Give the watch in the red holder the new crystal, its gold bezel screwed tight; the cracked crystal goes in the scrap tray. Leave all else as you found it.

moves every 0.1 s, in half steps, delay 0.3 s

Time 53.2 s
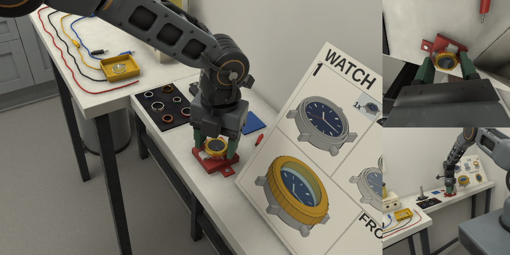C542 R516634388500600500593500463055e448538367

R500500500500382500500
R500500500500382500500
R500500500501382502500
R500500500501382502500
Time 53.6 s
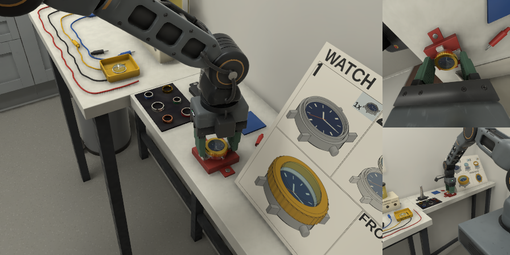C542 R516634388500600500593500536055e448538367

R500500500500382500500
R500498500500382500500
R500498500500382500500
R500500500500382500500
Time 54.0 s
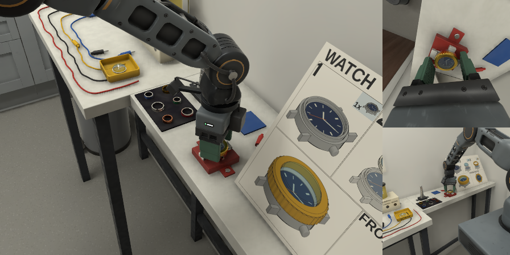C542 R516634388500600500521500598055e448538367

R500500500500382500500
R500500500500382500500
R500500500500382500500
R500500500500384500500
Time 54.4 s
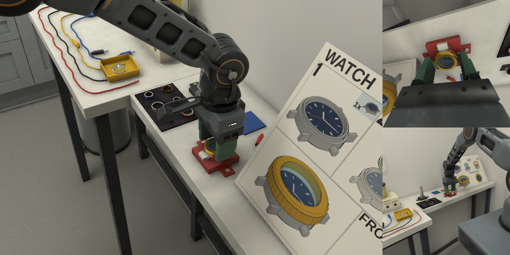C542 R516634388500600500446500584055e448538367

R500500500500384500500
R500500500500382500500
R498500501500386500500
R498500501500406500500
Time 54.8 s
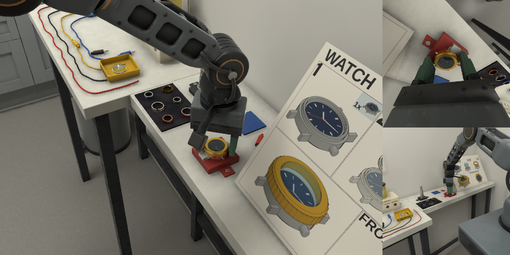C542 R516634388500600500401500512055e448538367

R500498500500430500460
R500500500500460500460
R500500500500486500460
R500500500500498500460
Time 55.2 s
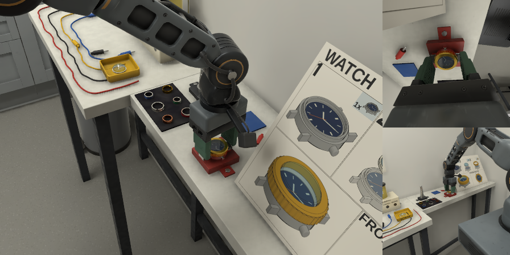C542 R516634388500600500423500436055e448538367

R500500500500500500490
R500500500500500500490
R500500500500506500490
R499500498500528500500
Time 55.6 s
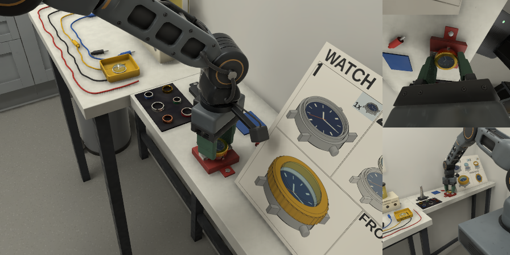C542 R516634388500600500436500423046e448538367

R499500498500554500500
R499500498500584500500
R502500499500608500500
R502500499500616500500
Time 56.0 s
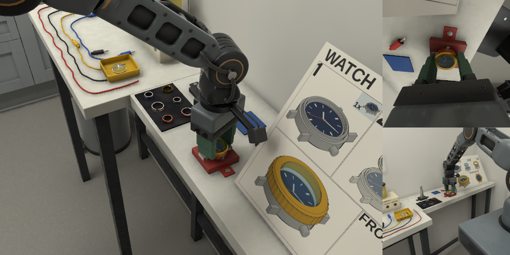C542 R516634388500600500430500429046e448538367

R500500500500618500500
R500500500500618500500
R500500500500618500500
R499500498500618500500
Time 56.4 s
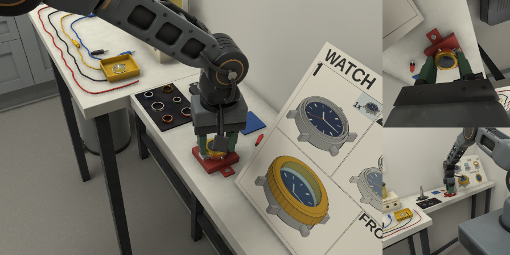C542 R516634388500600500400500494046e448538367

R498500499500618500500
R498500501500620500500
R498500501501618502500
R498500501501618502500
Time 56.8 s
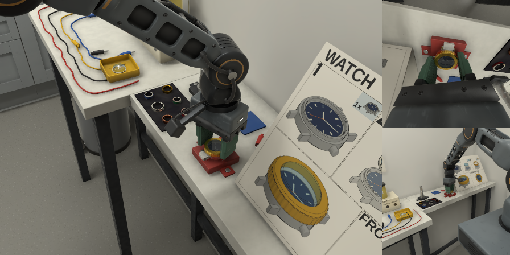C542 R516634388500600500432500573046e448538367

R498500499500618500500
R498500501500618500500
R498500501500616500500
R498500501500618500500
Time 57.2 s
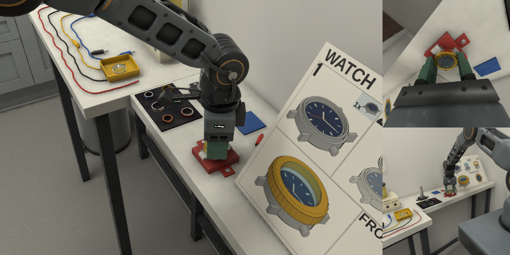C542 R516634388500600500526500597046e448538367

R499500502500618500500
R501500502500618500500
R501500502500614500500
R501500502502596499500
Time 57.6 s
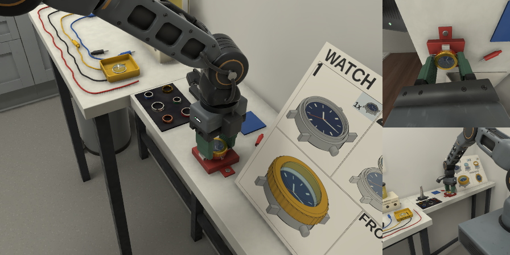C542 R516634387500600500591500542046e448538367

R501500502502572499510
R501500502500540500509
hold
R500500500500502500500
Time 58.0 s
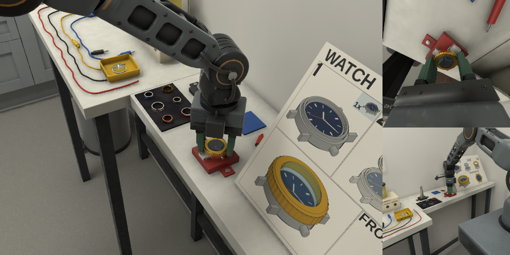C542 R516634388500600500596500473046e448538366

hold
hold
hold
hold
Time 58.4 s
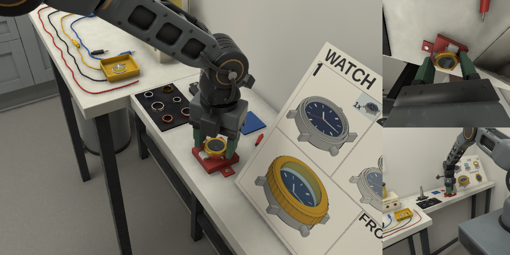C542 R516634388500600500590500456055e448538367

hold
R500500500500474500500
R500500500500444500500
R500500500500416500500
R500500500500396500500
R500500500500386500500
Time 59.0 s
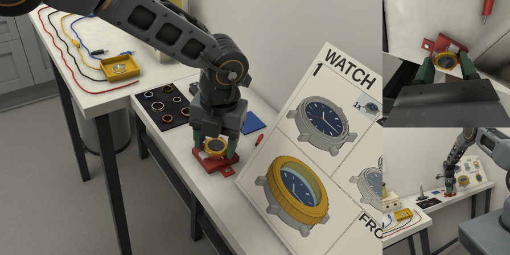C542 R516634388500600500597500475055e448538367

R500500500500386500500
R500500500500386500500
R500500500500386500500
R500500500500384500500
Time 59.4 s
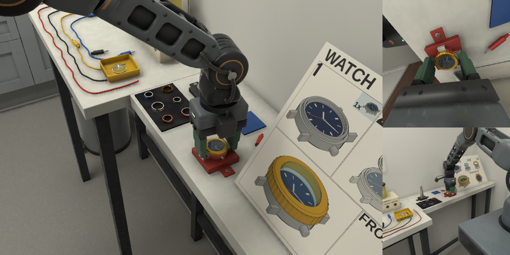C542 R516634388500600500590500544055e448538367

R500500500500386500500
R500500500500386500500
R500500500500384500500
R500500500500386500500
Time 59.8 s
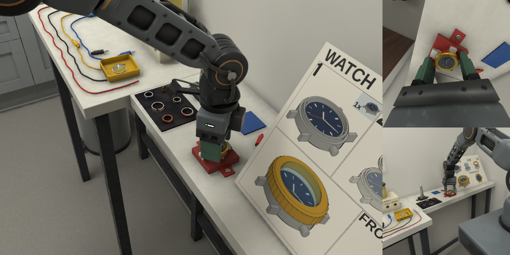C542 R516634388500600500525500597055e448538367

R500500500500386500500
R500500500498386501500
R500500500498386501500
R500500500500386500500
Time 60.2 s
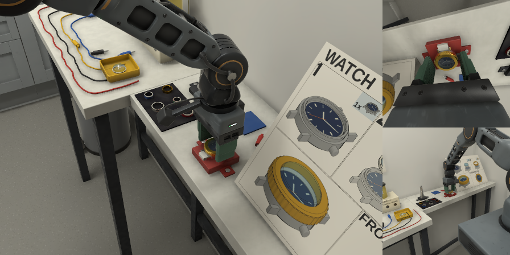C542 R516634388500600500443500582055e448538366

R500500500500386500500
R500498500500386500500
R500498500500388500500
R500500500500406500500
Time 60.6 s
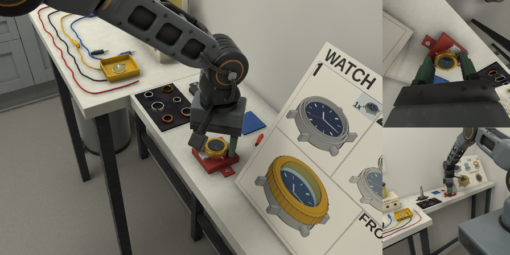C542 R516634388500600500400500500055e448538367

R500500500500430500460
R500500500500462500460
R500500500500486500460
hold
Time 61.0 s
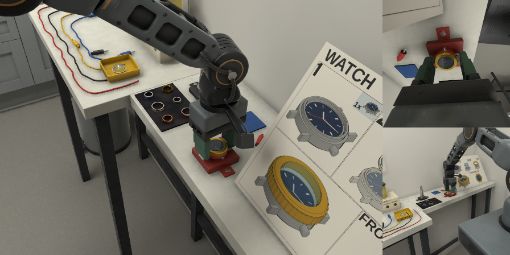C542 R516634388500600500420500440055e448538367

R500500500500502500460
R500500500500502500490
R500500500500504500490
R500500500500526500490
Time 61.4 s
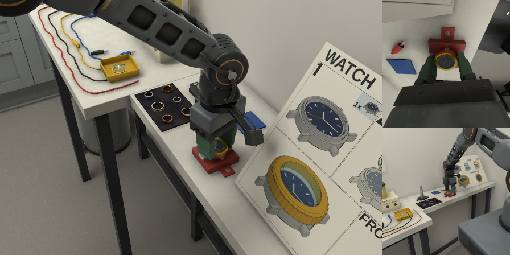C542 R516634388500600500427500431047e448538367

R500500500500556500500
R500500500500586500500
R500500500500606500500
R500500500500614500500
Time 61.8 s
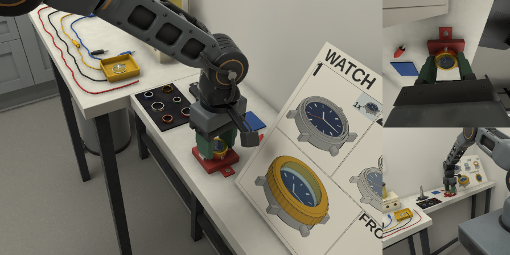C542 R516634388500600500418500442046e448538367

R500500500500618500500
R500500500500618500500
R500500500500618500500
R500500500500620500500
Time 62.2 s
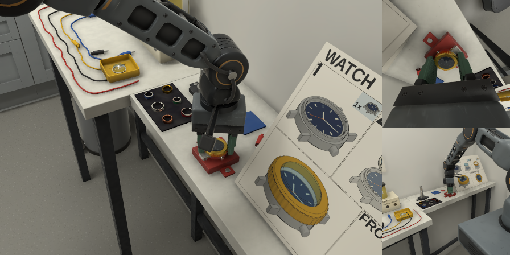C542 R516634388500600500401500517046e448538367

R500500500500618500500
R500500500500618500500
R500500500500618500500
R500500500500618500500
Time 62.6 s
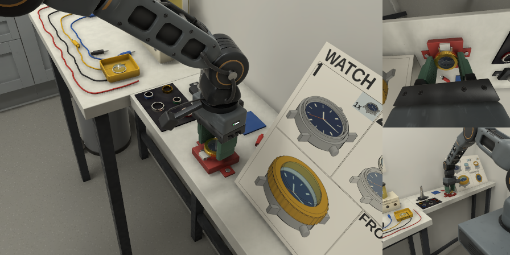C542 R516634388500600500461500592046e448538367

R500500500500616500500
R498500501500618500500
R498500501500616500500
R500500500500598500500
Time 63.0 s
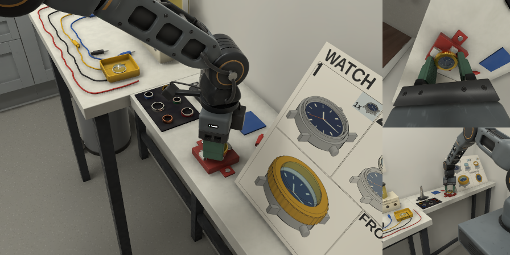C542 R516634388500600500536500593046e448538367

R500500500500578500500
R500500500500564500500
R500500500500556500500
R500500500500546500500
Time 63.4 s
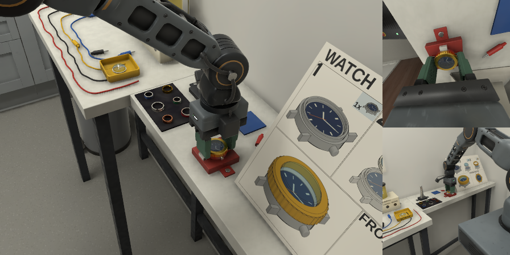C542 R516634388500600500594500535046e448538367

R500500500500536500500
R500500500500522500500
hold
hold
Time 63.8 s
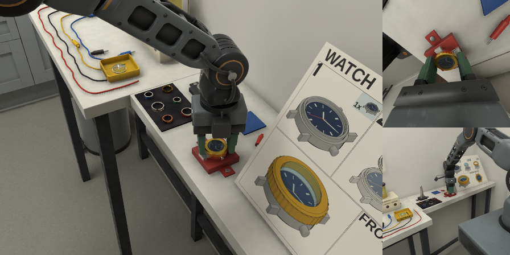C542 R516634388500600500600500506047e448538367

R500500500500504500513
hold
hold
hold
hold
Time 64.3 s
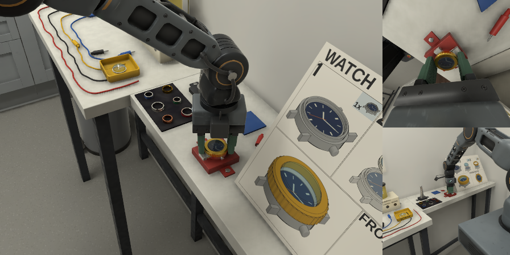C542 R516634388500600500600500500047e448538367

R500496500
R500492500
R498480501504500501500
R494470500509502504503
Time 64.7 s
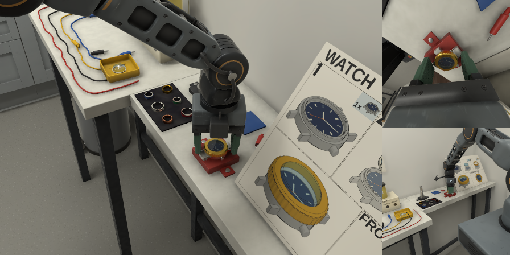C542 R516634388500600500600500499060e448538367

R487460499521504507500
R479456500534504509507
R467456501548508509500
R457458502558514506505
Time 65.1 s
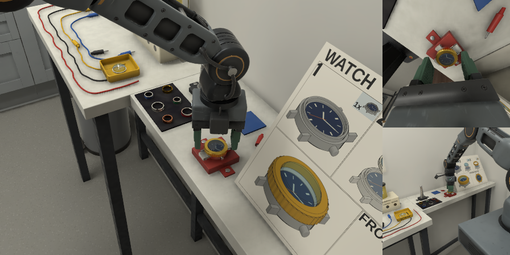C542 R516630388499600503600501498060e447536365

R449460502560522499500
R442464502559528494504
R438468503552536487500
R437472504543544482503
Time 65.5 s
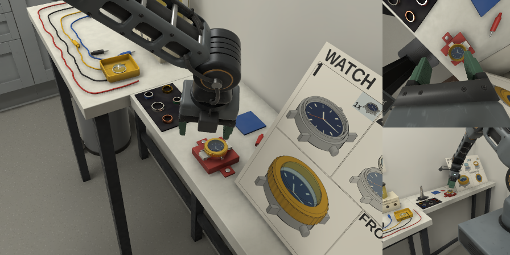C542 R509621388495593536599508493071e442527357

R440478501532546480500
R448484500522542481500
R465490500513532486500
R477494500506522492500
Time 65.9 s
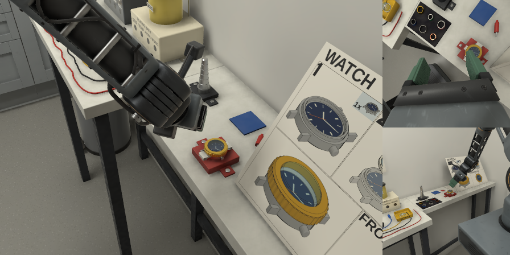C542 R496614389517572567595505470078e430515351

R489498499
hold
R500500500
hold
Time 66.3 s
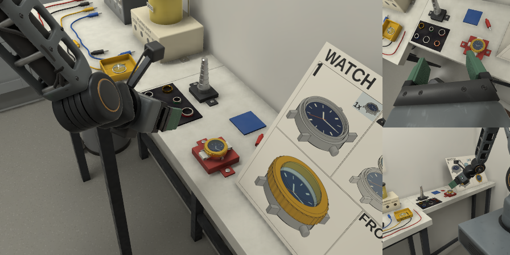C542 R487611389541562567585500448078e421510351

hold
hold
hold
hold
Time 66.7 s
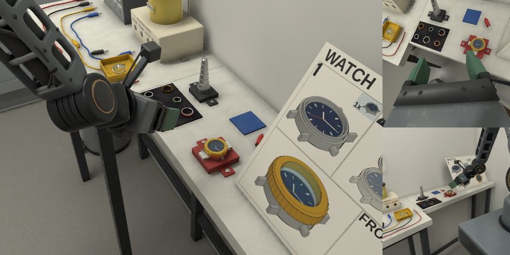C542 R487611389542562567585500447078e420509351

hold
hold
hold
hold
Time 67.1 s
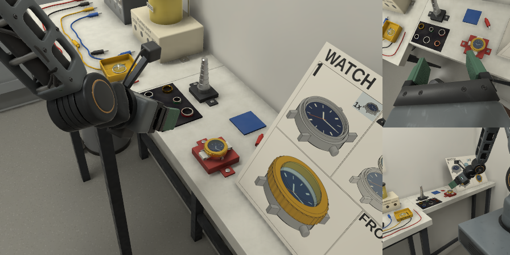C542 R487611389542562567585500447078e420509351

done
